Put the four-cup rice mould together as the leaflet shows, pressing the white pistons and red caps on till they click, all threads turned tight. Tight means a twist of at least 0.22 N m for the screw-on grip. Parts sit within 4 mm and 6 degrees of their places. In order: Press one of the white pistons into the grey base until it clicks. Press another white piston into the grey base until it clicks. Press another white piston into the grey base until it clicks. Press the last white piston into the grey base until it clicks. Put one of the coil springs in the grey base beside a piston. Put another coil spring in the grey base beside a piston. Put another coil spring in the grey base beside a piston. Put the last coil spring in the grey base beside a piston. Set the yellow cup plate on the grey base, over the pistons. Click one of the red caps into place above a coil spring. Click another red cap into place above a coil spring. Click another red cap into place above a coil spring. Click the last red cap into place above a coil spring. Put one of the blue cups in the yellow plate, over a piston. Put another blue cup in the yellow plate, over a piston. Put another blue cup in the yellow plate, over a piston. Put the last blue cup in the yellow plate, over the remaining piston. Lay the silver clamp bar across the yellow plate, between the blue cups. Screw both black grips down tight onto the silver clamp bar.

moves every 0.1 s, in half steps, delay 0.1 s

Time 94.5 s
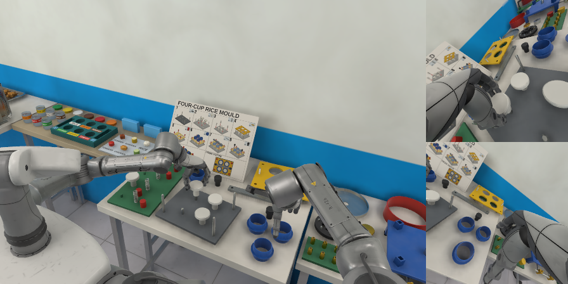C531 R555673426500600500552500586104t509490633i525612635m507613635r489613631e563615319 L488696495500600500412500452049t513482634i527418635m507417635r489454560e380671481

Lt503471493
Lt503471493
Lt503471493
Lt503471493
Lt503471493
L496498500t503471493i497515497
Lt503471493
Lt503471493
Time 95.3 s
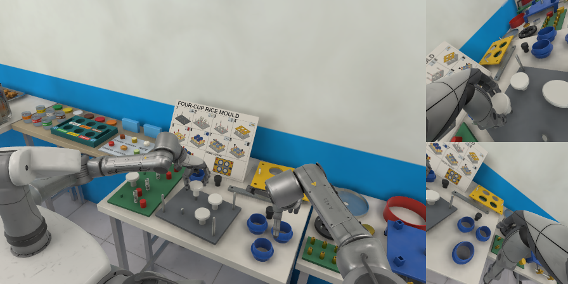C531 R555673425500600500552500586104t509490633i525612635m507613635r489613631e563615319 L488696495500600500412500452049t513482634i526418635m507417635r489454560e380671481

Lt503471494
Lt503471494
L497500501t503471493
L496504503t503470493
L495508502t503470493
L496508500t503470493
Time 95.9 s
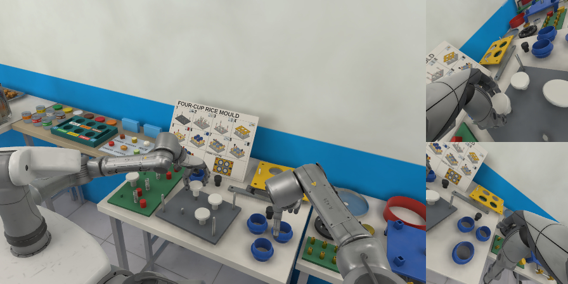C531 R555673425500600500552500586104t509490633i525612635m507613635r489613631e563615319 L488697495500600500412500452049t513482634i525418635m507417635r489454560e379671481

L496508500t503470493
L496510498t503470493
L498508499t503470493
Lt503471493
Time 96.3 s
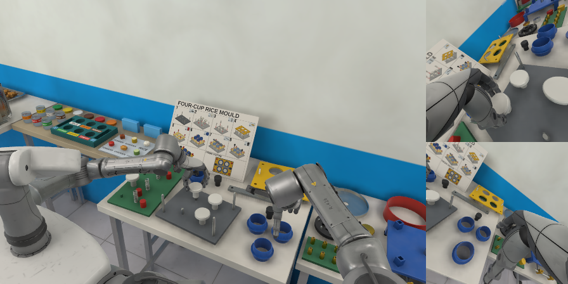C531 R555673425500600500552500586104t509490633i525612635m507613635r489613631e563615319 L487699495500600500412500452049t513482634i525418635m507417635r489454560e379672480

Lt503470493
Lt503470493
Lt503470493
L496504498t505456486i498522495m499523493
L496516498t507445476i497529492m499529489
L496526498t507444476
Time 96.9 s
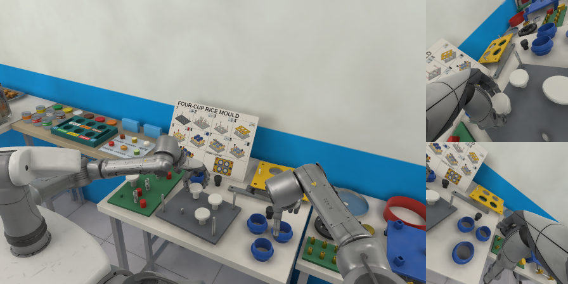C531 R555673425500600500552500586104t509490633i525612635m507613635r489613631e563615319 L487700495500600500412500452048t513482634i526418635m506417635r489454560e379673480

L497528501t508443474i497531491m499531488
L497524501t507443474
L496528500t507443474m500531488
L496530503t508443474
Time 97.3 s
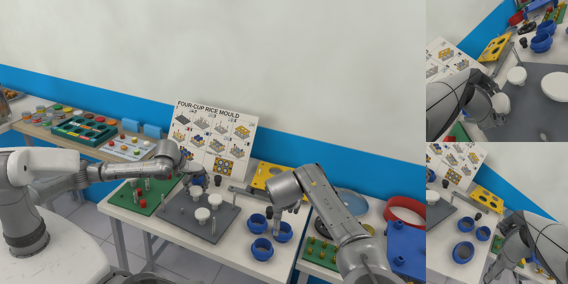C531 R555673425500600500552500586104t509490633i525612635m507613635r489613631e563615319 L487703495501600501412501452047t513481634i526418635m505417635r489454560e379675479

L496530503t508443474
Lt508443474
Lt508443474
Lt508443474
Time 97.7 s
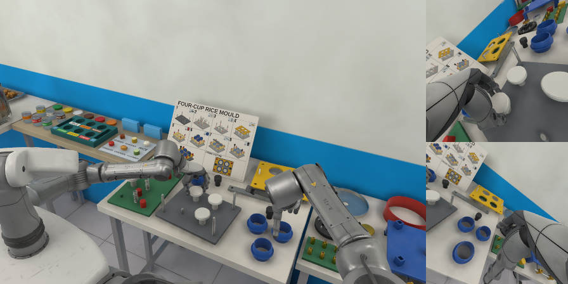C531 R555673425500600500552500586104t509490633i525612635m507613635r489613631e563615319 L488704495501600501412501452047t513482634i527419635m507418635r489454560e379675479

L496520500t508443474
L496508500t508443474
L496498500t508443474
L496494500t508443474
L496492500t508443474
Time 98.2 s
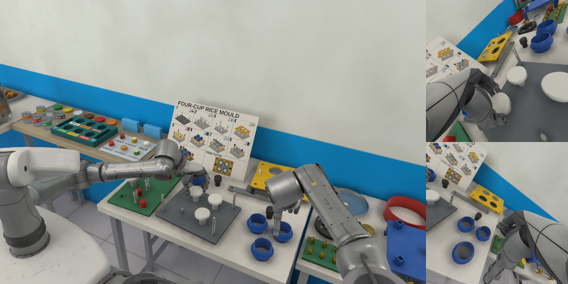C531 R555673426500600500552500586104t509490633i525612635m507613635r489613631e563615319 L488703495500600500412500452047t513482634i527419635m507418635r489454560e379675479

L496492500t508442474
L496492500t508443474
Lt508443474
Lt508443474
L496494500t503468492i497516497m499516496
L496496500500498500500t500501500i500501500m500501500
Li500499500m500499500
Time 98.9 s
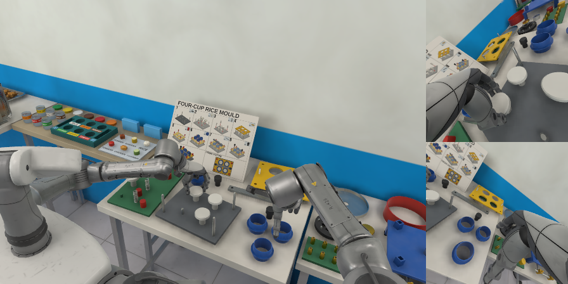C531 R555673425500600500552500586104t509490633i525612635m507613635r489613631e563615319 L487703495500600500412500452048t513482634i527418635m507417636r489454560e379675479

L496498500500498500500
L496488500500498500500t500499500
L496472500t500499500i500501500m500501500
L485454504t499504500i500497500m500497500
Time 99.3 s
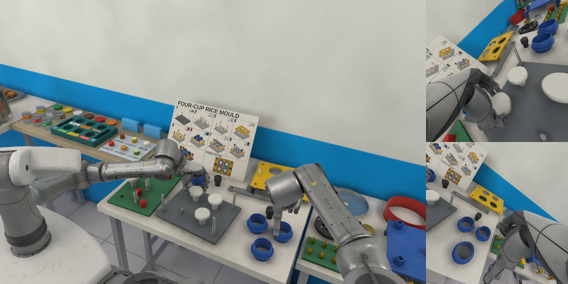C531 R555673426500600500552500586104t509490633i525612635m507613635r489613631e563615319 L487702496500600500413500451052t513484634i528416635m508415636r489454560e379674480

L466440510t499507500i499493500m500493500r500502505e479464516
L442442518t499508500i499490500m500490500r500503507e454462517
L421452526t499507500i498489500m499489500r500502508
L405466529t499504500i499494500m499494500r500501506
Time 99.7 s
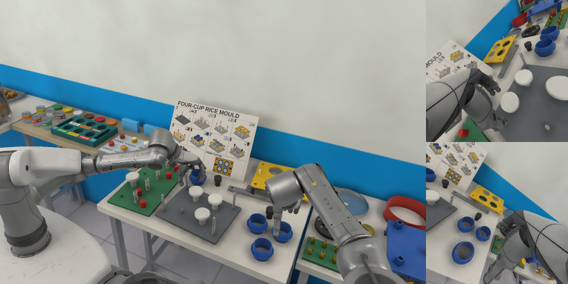C531 R555673425500600500552500586104t509490633i525612635m507613635r489613631e563615319 L479690498500600501413500451066t512490634i527408636m508407636r489456566e369667483

L399478533i499498500r500500504
L399486533i500501500m500501500
L399492533499502502500t500499500i500502500m500502500
L399498533m500503500
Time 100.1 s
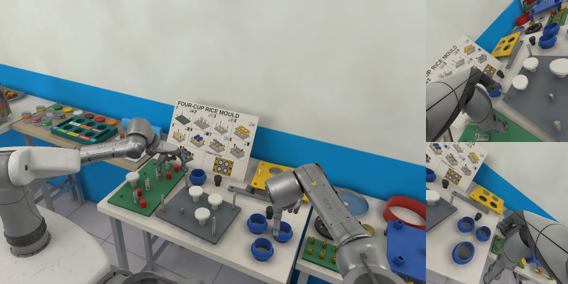C531 R555673426500600500552500586104t509490633i525612635m507613635r489613631e563615319 L460686505500600501413501451074t511493634i526404636m507403636r489457571e354664482

L399502533
L399508533
L399514533
L404520531
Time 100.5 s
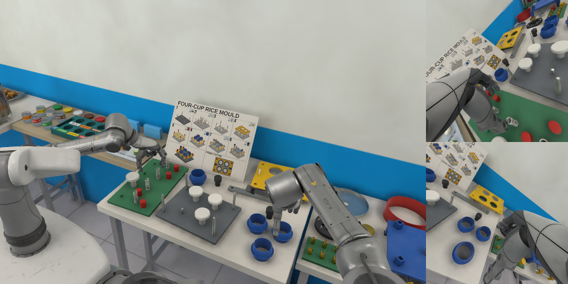C531 R555673426500600500552500586104t509490633i525612635m507613635r489613631e563615319 L437687513500600500413500451071t512493634i526406636m507406636r489457571e330660476

L413530528500502500500
L433534523
L461532512
L483522503
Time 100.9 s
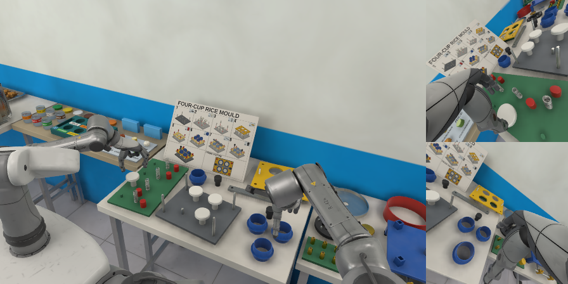C531 R555673426500600500552500586104t509490633i525612635m507613635r489613631e563615319 L421693518500600500412500452071t512493634i526406636m507406636r489457571e319659471

hold
L498500499
hold
hold
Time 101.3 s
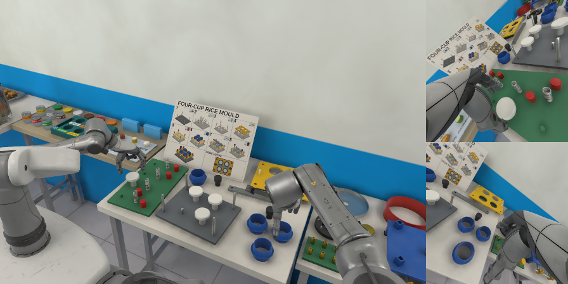C531 R555673426500600500552500586104t509490633i525612635m507613635r489613631e563615319 L419696519500600500412500452071t512493634i526406636m507406636r489457571e318660470

hold
hold
L502498496
hold
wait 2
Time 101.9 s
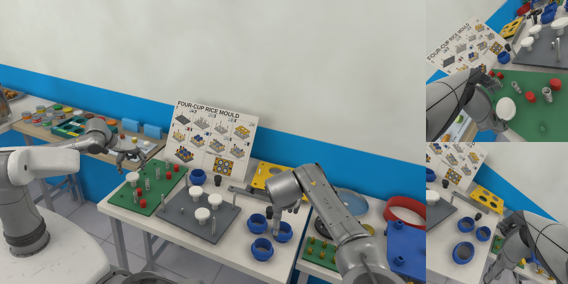C531 R555673426500600500552500586104t509490633i525612635m507613635r489613631e563615319 L419696519500600500412500452071t512493634i526406636m507406636r489457571e318660470

L499514497
L500530496t500499500i500501500m500502500
L499534497t501496500i500504500m500505500
L499526497i500505500
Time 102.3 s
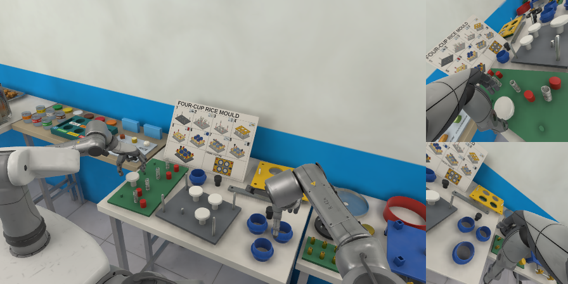C531 R555673426500600500552500586104t509490633i525612635m507613635r489613631e563615319 L420700518500600500412500452069t512492634i526406636m507407636r489457571e318663469

L499518497t501496500i500505500m500505500
L499512497t501496500i500505500m500505500
L498506499500498500500t501496500i500505500m500506500
Lt501496500i500505500m500506500
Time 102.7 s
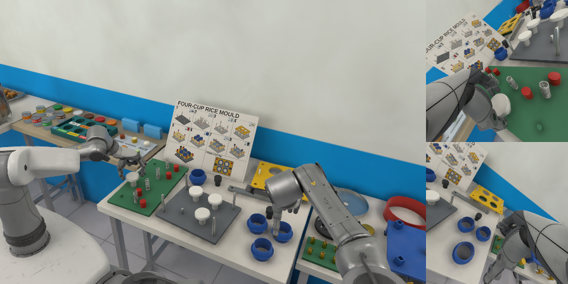C531 R555673426500600500552500586104t509490633i525612635m507613635r489613631e563615319 L420704518500600500412500452058t512487634i526413636m507413636r489457571e318665468

L500498500500498500500t501496500i500505500m500506500
L501498498500498500500t500501500i500505500m500500499
L499498497500498500500i500505500
L499498497500498500500t500499500i500501500m500502499
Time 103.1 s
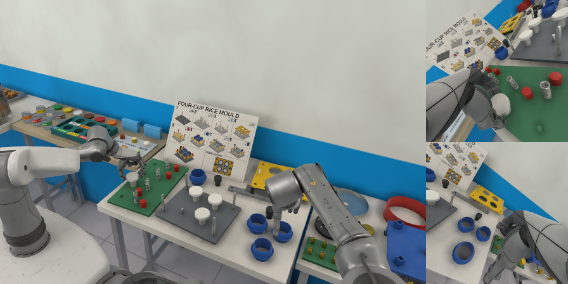C531 R555673426500600500552500586104t509490633i525612635m507613635r489613631e563615319 L420704518500600500413500451053t512487634i526418636m507416636r489457571e318665468

L498498499t501487499i499504499m500507499r500500499
L498498499500498500500t502476496i499509498m500512497r500500497
L498498499500496500500t503469494i498514497m500515496
L499494497t502470494r500500497
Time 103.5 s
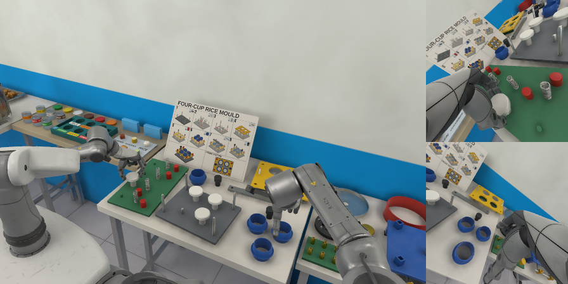C531 R555673426500600500552500586104t509490633i525612635m507613635r489613631e563615319 L420704518500600500414500449050t513484634i526419635m507418635r489457569e318665468

L499480497t502470494i498515497m500516496r500500497
L502460496t502470494r500500497
L511444487t502470494r500499497
L525434477t502470493r500499497
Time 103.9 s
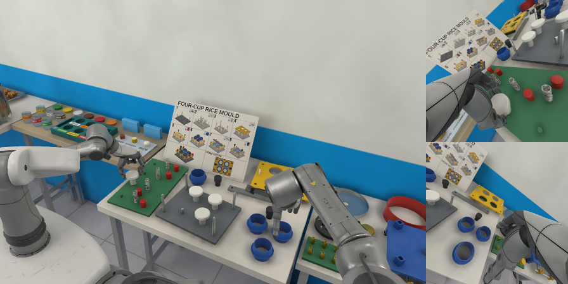C531 R555673426500600500552500586104t509490633i525612635m507613635r489613631e563615319 L420700518500600500414500448049t513484634i526420635m507418635r489456566e318663469

L547436463t502470493r500499497
L566446448500502500500t502470493r500499497
L577460440t502470493
L580468437500502500500t502470493r500499498
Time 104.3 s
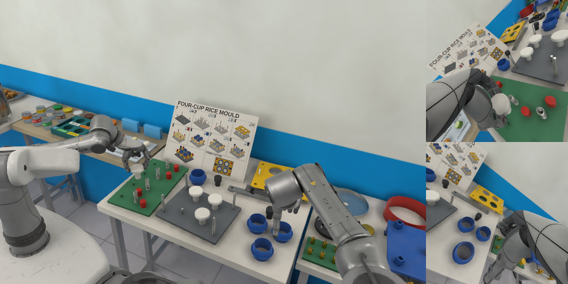C531 R555673426500600500552500586104t509490633i525612635m507613635r489613631e563615319 L429688511500600500414500449049t513484634i526420635m507418635r489455562e325660474

L582478433t502470493r500499499
L582484433501502498500t502470493
L582492433t502470493r500499500
L582498433500504500500t502470493
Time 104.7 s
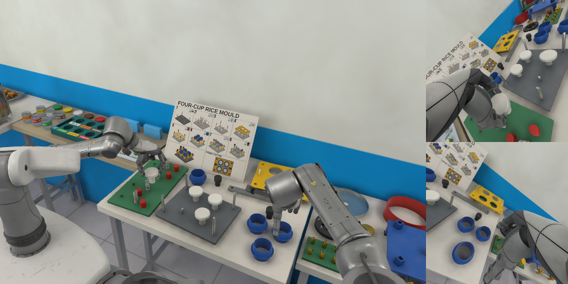C531 R555673426500600500552500586104t509490633i525612635m507613635r489613631e563615319 L447683498500600500414500450049t513484634i526420635m507418635r489454560e341662480

L582506433t502470493m499516495
L581514435t502470493
L576528437499502497500t502470493
L568540444t502470493
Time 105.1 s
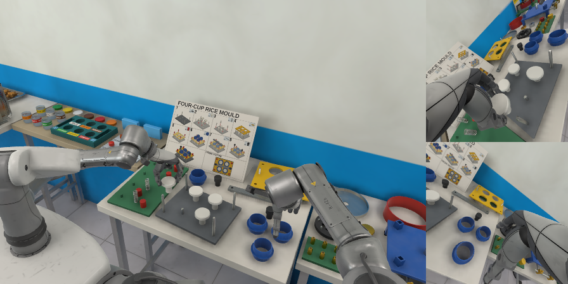C531 R555673426500600500552500586104t509490633i525612635m507613635r489613631e563615319 L467685482500600500413500451049t513484634i526420635m506418635r489453560e365668482

L544546461t502470493
L522546478t502470493
L506532492t502470493
L498512499t502470493
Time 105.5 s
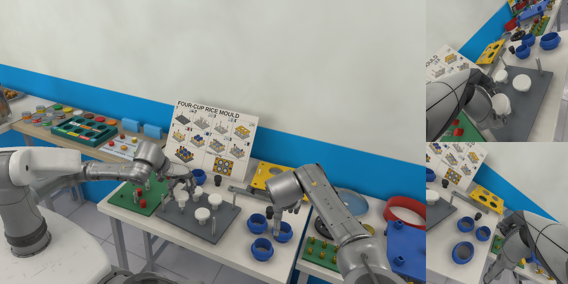C531 R555673425500600500552500586104t509490633i525612635m507613635r489613631e563615319 L476695475500600500412500452049t513484634i526420635m506418635r489453560e371675480

Lt502470493
Lt502470493
L498498499t502470493
Lt501470493
Lt501470493
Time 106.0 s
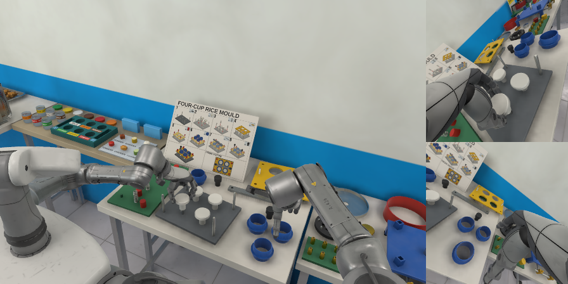C531 R555673425500600500552500586104t509490633i525612635m507613635r489613631e563615319 L476696475501600500412500452049t513484634i526420635m506418635r489453560e371675480

Lt501470493
L496498500t501470493
Lt501470493
L496498500t501470493i499514497
Lt501470493
Lt501470493
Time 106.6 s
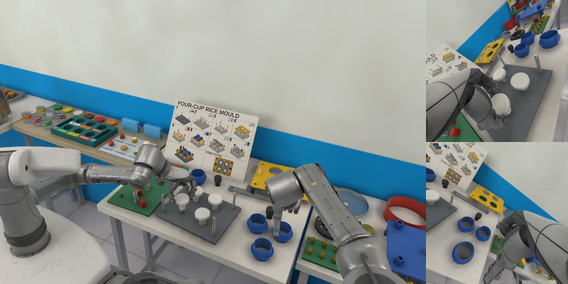C531 R555673425500600500552500586104t509490633i525612635m507613635r489613631e563615319 L476696475501600500412500452049t513484634i526420635m506418635r489453560e370675480

Lt501470493
L498500499t501470493
L497506501t501470494
L497508501t501470494
L497508501t501470493
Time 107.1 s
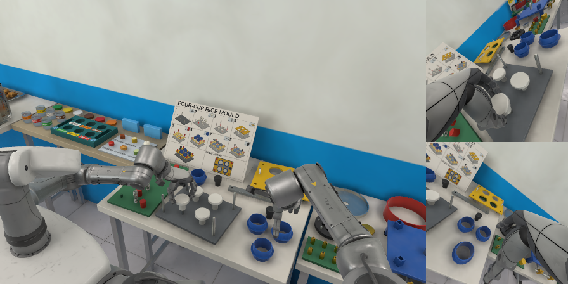C531 R555673425500600500552500586104t509490633i525612635m507613635r489613631e563615319 L476697475500600500412500452049t513484634i526420635m506418635r489453560e370675480

L498508499t501470493
L498510499t501470493
L496508498t501470493
Lt501470493
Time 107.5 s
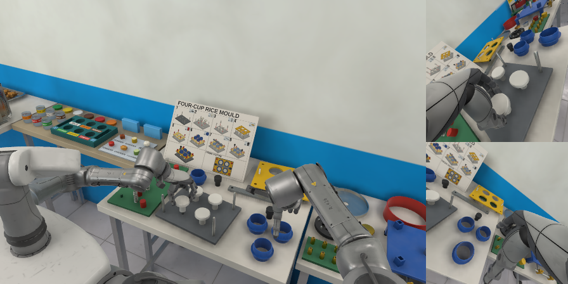C531 R555673425500600500552500586104t509490633i525612635m507613635r489613631e563615319 L476699475501600500412500452049t513484634i526420635m506418635r489453560e370677479

Lt501470493
L497498501t501470493
Lt501470493
L498504499t503456486i497522494m500523491e501496503
L498516499t506444478i497528492m499529488
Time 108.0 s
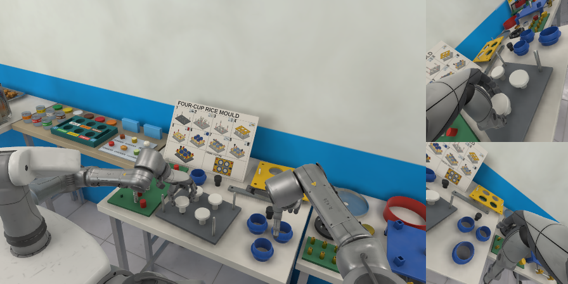C531 R555673425500600500552500586104t509490633i525612635m507613635r489613631e563615319 L476700475500600500412500452048t513484634i526420635m507419635r489453560e369677479

L498524499t506443476i497529491
L496528498t506442475i496530490m499531487
L496524498t506442475
L496528500499500502500t506442475
